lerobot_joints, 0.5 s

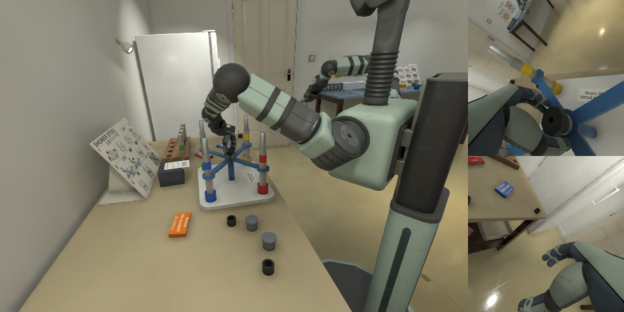R joints 157 53 39 119 67 0 -20, 475 -321 223, -1 0 -100, 97 -26 -1, 64, tips 12 0 105, 20 77 105, 5 77 106, -9 34 55. L joints 136 35 31 96 14 -37 -82, 524 164 165, -2 1 -100, -35 94 1, 52, tips 13 -7 104, 20 -72 105, 6 -72 106, -8 -34 56. Torso joints 593. Base. Camera -149 755 521, 68 -62 -40, -69 -72 -5
{"right_j1.pos": 157.0, "right_j2.pos": 53.5, "right_j3.pos": 38.8, "right_j4.pos": 118.9, "right_j5.pos": 67.5, "right_j6.pos": 0.3, "right_j7.pos": -20.0, "right_grip.pos": 80, "right_thumb_x.pos": 12.5, "right_thumb_y.pos": 0.4, "right_thumb_z.pos": 104.6, "right_index_x.pos": 19.6, "right_index_y.pos": 77.5, "right_index_z.pos": 105.5, "right_middle_x.pos": 5.0, "right_middle_y.pos": 77.5, "right_middle_z.pos": 105.5, "right_ring_x.pos": -8.6, "right_ring_y.pos": 33.9, "right_ring_z.pos": 55.2, "left_j1.pos": 136.1, "left_j2.pos": 35.3, "left_j3.pos": 31.2, "left_j4.pos": 96.2, "left_j5.pos": 14.1, "left_j6.pos": -37.0, "left_j7.pos": -82.0, "left_grip.pos": 65, "left_thumb_x.pos": 12.6, "left_thumb_y.pos": -6.9, "left_thumb_z.pos": 104.2, "left_index_x.pos": 19.8, "left_index_y.pos": -72.1, "left_index_z.pos": 105.5, "left_middle_x.pos": 5.7, "left_middle_y.pos": -71.6, "left_middle_z.pos": 105.6, "left_ring_x.pos": -8.5, "left_ring_y.pos": -33.8, "left_ring_z.pos": 55.6, "t1.pos": 593.0, "forward.pos": 0.0, "left.pos": 0.0, "turn_left.pos": 0.0}

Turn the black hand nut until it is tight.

{"right_j1.pos": 156.9, "right_j2.pos": 53.4, "right_j3.pos": 38.8, "right_j4.pos": 118.8, "right_j5.pos": 67.4, "right_j6.pos": 0.3, "right_j7.pos": -20.0, "right_grip.pos": 80, "right_thumb_x.pos": 12.5, "right_thumb_y.pos": 0.5, "right_thumb_z.pos": 104.6, "right_index_x.pos": 19.6, "right_index_y.pos": 77.1, "right_index_z.pos": 105.4, "right_middle_x.pos": 4.9, "right_middle_y.pos": 77.7, "right_middle_z.pos": 105.5, "right_ring_x.pos": -8.5, "right_ring_y.pos": 33.7, "right_ring_z.pos": 55.0, "left_j1.pos": 142.9, "left_j2.pos": 32.5, "left_j3.pos": 34.4, "left_j4.pos": 113.4, "left_j5.pos": 31.6, "left_j6.pos": -1.4, "left_j7.pos": -32.6, "left_grip.pos": 45, "left_thumb_x.pos": 12.6, "left_thumb_y.pos": -16.5, "left_thumb_z.pos": 104.7, "left_index_x.pos": 19.8, "left_index_y.pos": -63.3, "left_index_z.pos": 105.5, "left_middle_x.pos": 5.7, "left_middle_y.pos": -61.9, "left_middle_z.pos": 105.6, "left_ring_x.pos": -8.5, "left_ring_y.pos": -33.8, "left_ring_z.pos": 55.4, "t1.pos": 592.9, "forward.pos": 0.1, "left.pos": 0.0, "turn_left.pos": 0.0}
